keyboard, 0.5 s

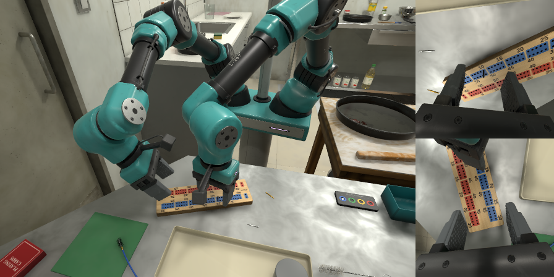R -111 413 395, 57 82 1, 4 -1 -100, 60. L 14 441 388, 0 100 1, -86 0 51, 56. Camera 503, -1 58 81, 100 1 0

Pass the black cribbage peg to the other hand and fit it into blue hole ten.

L> r51 z4
